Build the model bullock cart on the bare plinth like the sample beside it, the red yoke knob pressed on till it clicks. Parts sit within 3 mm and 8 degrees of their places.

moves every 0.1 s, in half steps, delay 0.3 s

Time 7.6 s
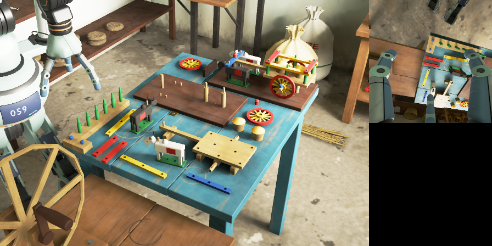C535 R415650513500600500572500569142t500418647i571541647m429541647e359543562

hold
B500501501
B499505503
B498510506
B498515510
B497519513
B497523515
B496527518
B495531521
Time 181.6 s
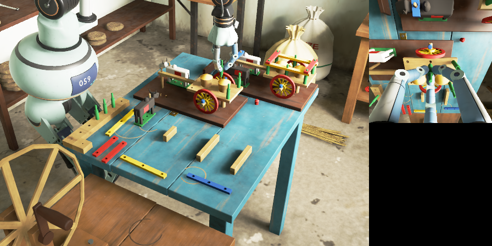C535 R525674578500600500550501413008t500487646i510506647m490506647e451574603

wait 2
R500508500
R498514498500500498500
R498516498
R500514498
R500514500
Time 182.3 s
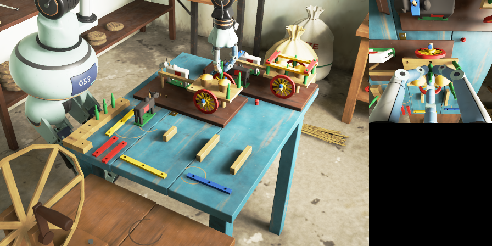C535 R525676578500600500550500413008t500487646i510506647m490506647e451574603

R500514500
R500514500
R500512500
hold
hold
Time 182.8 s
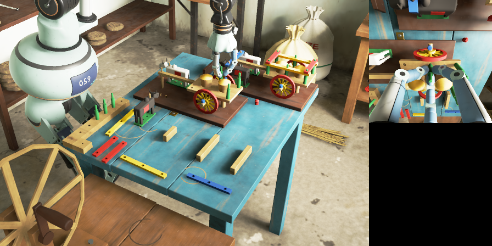C535 R525679578501600500550500413008t500487646i510506647m490506647e452576602

R500500500
hold
Rt500503499i497498498m503498498
Rt500501499i499499499m501499499
Rt500499500i501501500m499501500
Rt500497500i503502500m497502500
Rt500495500i504503500m496503500
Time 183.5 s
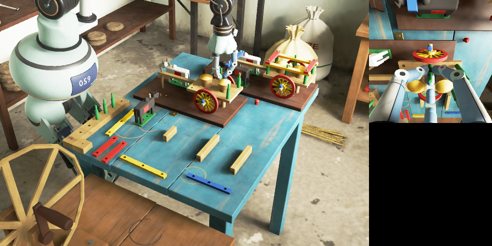C535 R525680578501600500550500413008t500487647i511506647m490506647e452576602

Rt500492500i507504500m493504500
Rt500495500i505503500
Rt500497500
hold
hold
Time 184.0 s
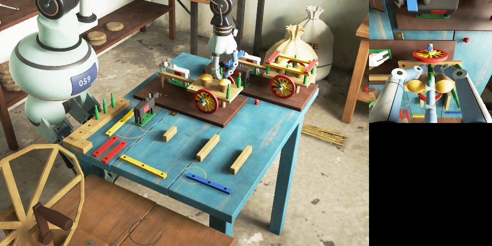C535 R525680578501600500550500413022t500480647i516509647m484509647e452576602

R500498500
hold
hold
R500498500
R500494500
R500478500
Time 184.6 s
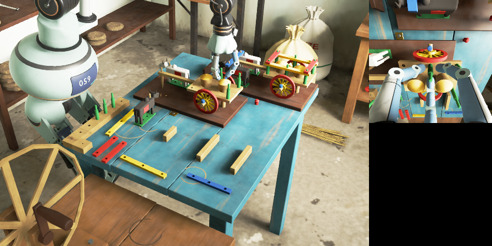C535 R525680578501600500550500413026t500479646i518511647m481511647e452576602

R498462500
R487452497500506500500
R471450490500516500500
R440466479500532500500
R411486471500546500500
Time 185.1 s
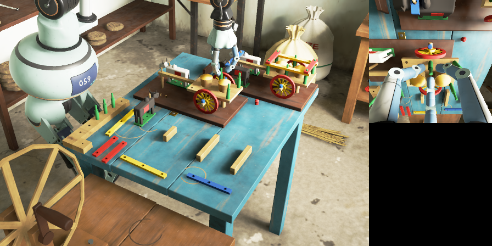C535 R524673578501600500548500412026t500479646i518511647m481511647e449572603

R396498466500552502500
R396500466502554502500
R398500466500554502500
R396500466500554502500
R394500464500556500500
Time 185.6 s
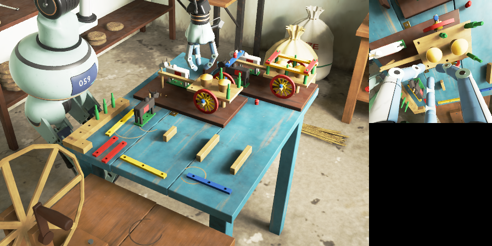C535 R501668570501600500509500400026t500479646i518511647m481511647e434559602

R396500466500554500500
R396500468500554502500
R394500466500554502500
R394500464500554502500
R394500464500556502500
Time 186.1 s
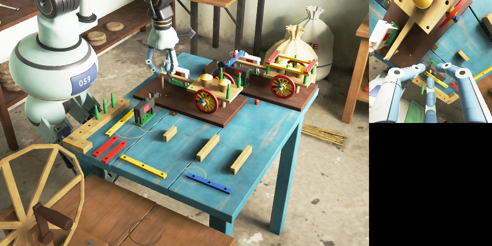C535 R472668561501600500458501409026t500479646i518511647m481511647e419550603

R396504464500554502500
R398512466500554502500
R400526467498552502500
R405540468499550504500
R418550473501542504500
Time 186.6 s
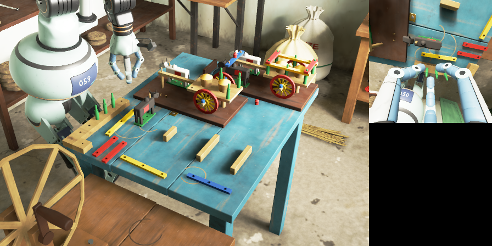C535 R444669552501600501419502441026t500479646i518511647m481511647e409546603

R436550480500532502500
R458536487498520500500
R478520493498512500500
R491510498
R498504498
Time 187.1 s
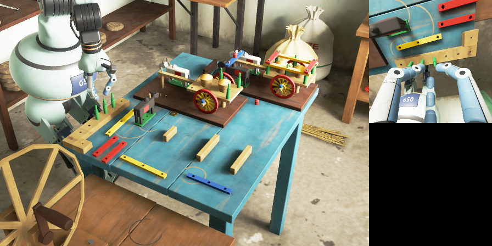C535 R424681546501600500404501473026t500479646i518511647m481511647e407548595

hold
hold
R500500500
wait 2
R498516500
R498534500500502500500
R498542502
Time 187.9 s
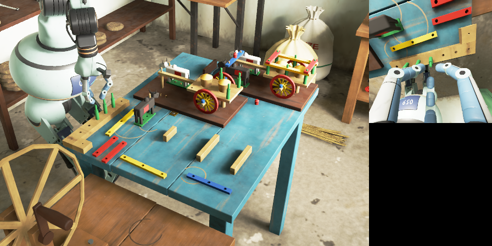C535 R423682545500600500403500475026t500479646i518511647m481511647e408549594

R498540502
R498532500
R500526500
R500524500
R500522500500500502500
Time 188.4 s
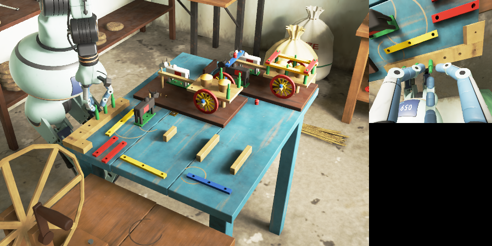C535 R422691546500600500403500476026t500479646i518511647m481511647e411553587

R500512500
R500504500500500500500
hold
hold
Rt500505500i496497500m505497500
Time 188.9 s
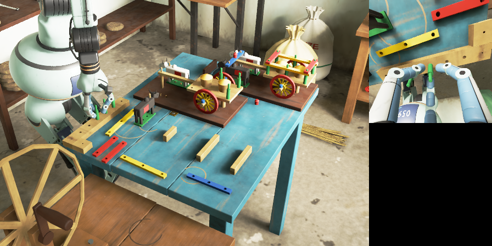C535 R422696545499600500403500476026t500479646i518511647m481511647e412556583

hold
Rt500505500i496497500
Rt500505500i495498500m505497500
Rt500505500i495498500m505497500
Rt500505500i495498500m505497500
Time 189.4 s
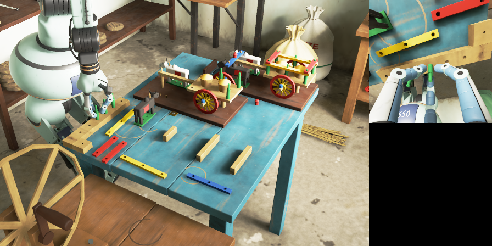C535 R422696546500600500403500476017t500484647i515508647m486508647e412556583

Rt500505500i495497500m505497500
Rt500502499i496497498m504498498
Rt500503497i495496496m506497496
hold
Ri495498497m505497497
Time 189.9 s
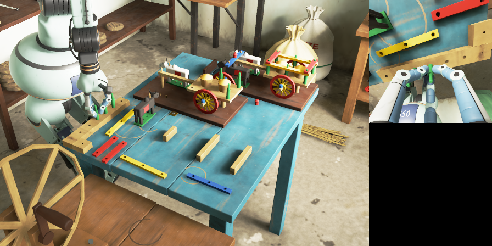C535 R422696545500600500403500476008t500488648i511507648m489506648e412556584

Rm504498498
hold
R500498500
R500484500
R500468500
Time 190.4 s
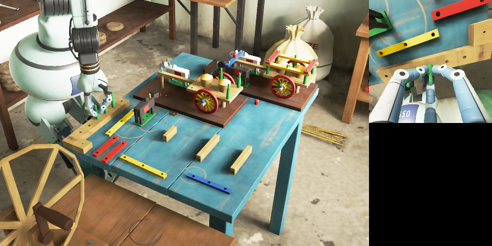C535 R422696546500600500403500476008t500488646i511506647m490506647e412556583

R500456502
R500444500
R502424500
R509412502500498500500
R534416507500492500500
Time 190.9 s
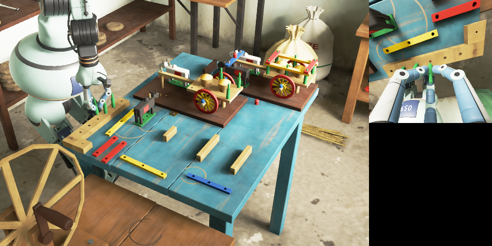C535 R422686546500600500403500476008t500488646i511506647m490506647e409551591

R564436510502484500500
R589464513502478500500
R598488515500476500500
R602500516500474500500
R604500518502474500500t500503499m504497497
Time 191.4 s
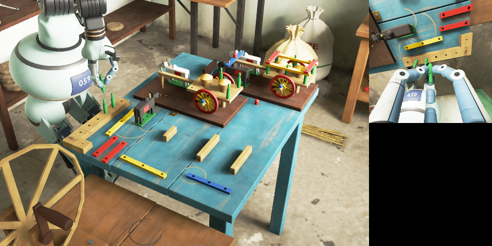C535 R435668548500600500406500466008t500488646i511506647m490506647e406545603

R604502518502474498500
R604502518500474498500
R602500516500474498500
R602500516502476498500
R602500516502476498500
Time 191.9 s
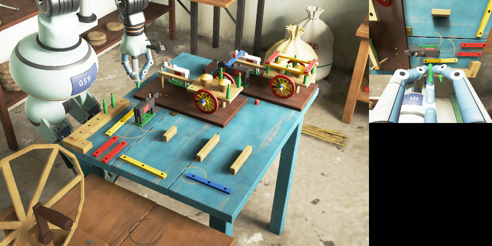C535 R463668552499600500417499444008t500488646i511506647m489506646e417550600

R602500518500474498500
R602500518500474498500
R600500516500474498500
R602500516500474498500
R598504517502476498500
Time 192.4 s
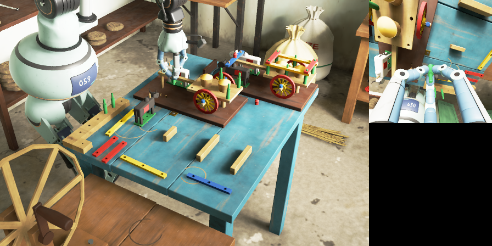C535 R491668557499600500433500426008t500488646i511506647m489506646e430558598

R579518513502480498500
R553532509500486498500
R528530506
R508518500
R500508500500500500500
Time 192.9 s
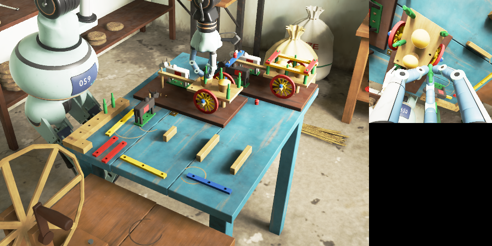C535 R514671560500600500449500414008t500488646i511506647m489506646e444570596

R500504500
hold
hold
hold
R498508498500500498500i495497497m504498498
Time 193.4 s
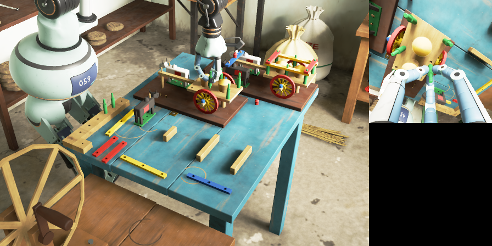C535 R515674561500600500450500413008t500488646i511506647m489506646e446572595

R498516498
R498518498498500498500
R500516500
R500516500500500498500
R500514500
R500514500
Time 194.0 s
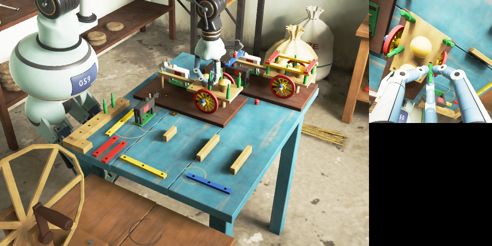C535 R514677560501600499450500413008t500488646i510506646m489506646e446572595

R500512500
R500508500
hold
hold
Ri497498498m503498499
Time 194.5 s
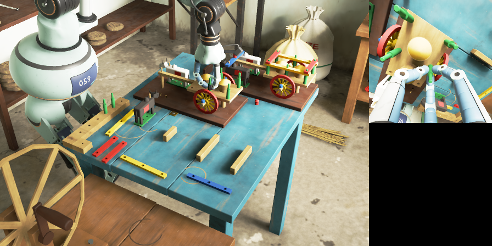C535 R514681560502600499450500413008t500488646i510506646m489506646e447574595

Rt500501500i499499500m501499500
Rt500499500i501500500m499501500
R500500500t500497500i503502500m497502500
Rt500495500i504503500m496503500
Rt500483500i514508500m486508500
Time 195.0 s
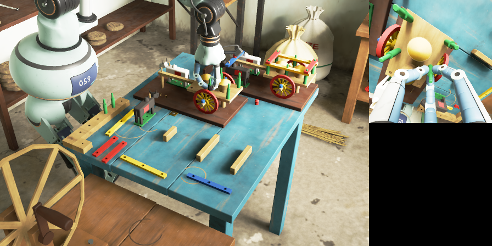C535 R514681560502600499450500413009t500487646i511506647m489506647e447574595

Rt500478500i519511500m481511500
hold
hold
hold
hold
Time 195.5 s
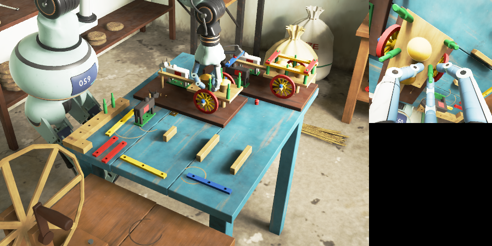C535 R514681560502600499450500413045t500468647i526515647m474515647e447574595

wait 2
R500498500
hold
R500498500
R500494500
R500480500
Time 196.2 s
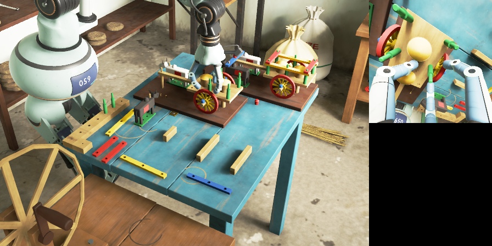C535 R514680560502600499450500413058t500463646i532519646m468518647e447573595

R498464500
R489454498500502500500
R478450495500506500500
R448466489500516500500
R418482483500524502500
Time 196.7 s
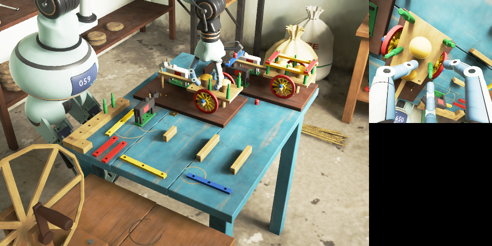C535 R514675560502600499450500414058t500463646i532519646m468518647e444570596

R404494483502526502500
R400500482502528502500
R397504480500528502500
R398510482500528502500
R402524483500528502500
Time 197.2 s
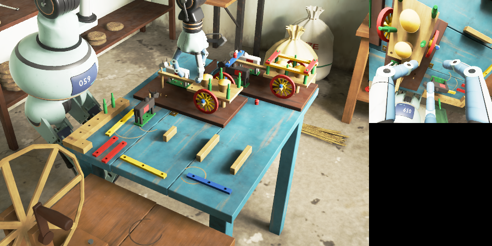C535 R496669557502600500435501424058t500463646i532519646m468518647e431559597

R408536482500526502500
R425542486500520502500
R444540490500516502500
R464530494500510502500
R483516496500504502500
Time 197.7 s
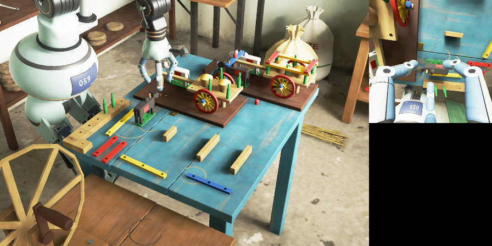C535 R469675552501600500418501443058t500463646i532519646m468518647e422554596

hold
R498502500
hold
hold
hold
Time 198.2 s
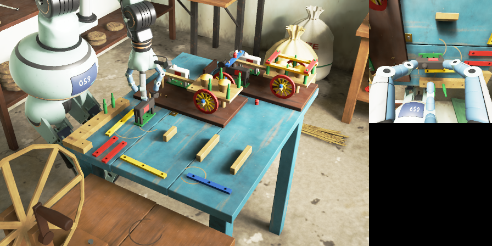C535 R462680551500600500414500448058t500463646i532519646m468518647e422555594

R500518500
R498534500
R498542502
R498540502498502500500
R498534502
R498526500
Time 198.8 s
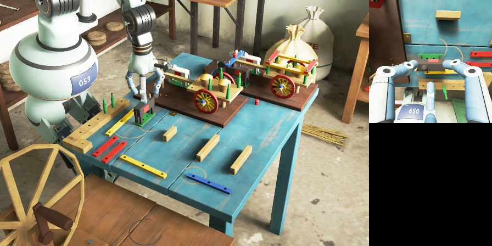C535 R462685551500600500414500448058t500463646i532519646m468518647e424557592

R498524500
R500522500
R500514500
hold
hold
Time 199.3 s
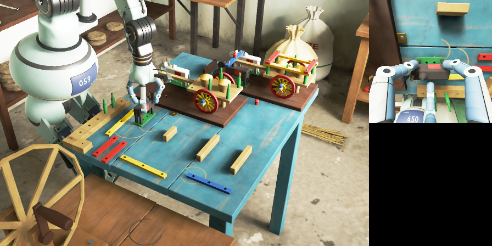C535 R462693551500600500414500449058t500463646i532519646m468518647e428561589

Rt500504500i496498500m504498500
hold
Rt500504500i496498500m504498500
Rt500504500i496498500m504498500
Rt500504500i496498500m504498500
Rt500504500i496498500m504498500
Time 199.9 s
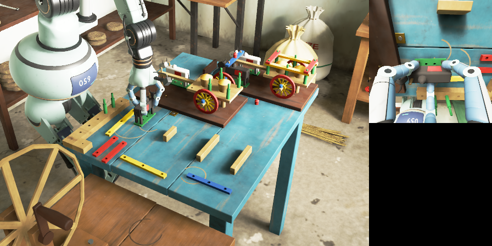C535 R462695551500600500414500449051t500466646i529517646m471517646e428561589

Rt500504500i496498500m504498500
Rt500504500i496497500m504498500
Rt500504500i496497500m500499500
Rt500505500i501500500
Rt500505500
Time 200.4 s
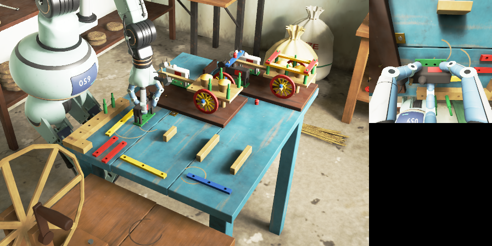C535 R462695551500600500414500449040t500472646i524514647m476514647e428561589

Rt500501499i497499499m504498499
Rt500504498i490495497m510494496
Rt500508496i485492494m516491493
Rt500510496m516491493
Ri489497496m516490493
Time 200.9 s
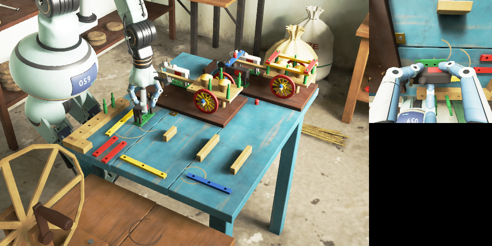C535 R462695551500600500414500449037t500476646i523513646m475515647e428561589

Ri491501498
Ri491502498m514490494
Ri491503498
R500498500500498500500m514489494
R503486503500494500500
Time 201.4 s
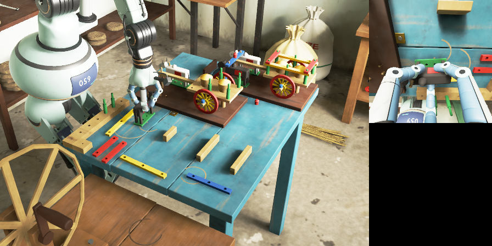C535 R462695551500600500414500449029t500479645i517506644m476514646e428561589

R506472509500486500500
R509462521500470500500i491503497
R513460532500456500500
R517466539500446500500i491496496m517491493
R517478541500444500500
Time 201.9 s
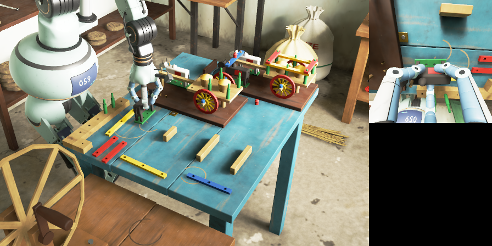C535 R463691553500600499418500442029t500480645i516508644m475514647e426558592

R520488543502442500500
R520496543502442500500i491500497
R520498543500440500500m516490493
R518498543500440500500
R518500543500440500500i491502497m515490493
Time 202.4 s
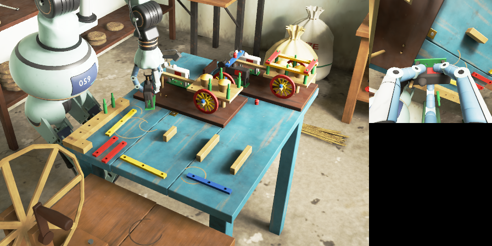C535 R467684564500600500458500409027t500480644i516505644m476514647e425554599

R519500541500442500500
R519500541500442500500m515489493
R517500541502444500500
R514500536502450500500
R512500528500460500500
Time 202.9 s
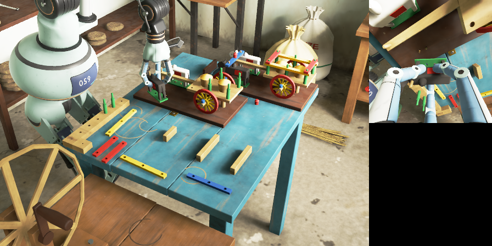C535 R473684575500600499513499401027t500480644i516505644m475514647e426553603

R508500519500474500500
R504500509500486500500
hold
R500498502i491503497
R500498500500500500500
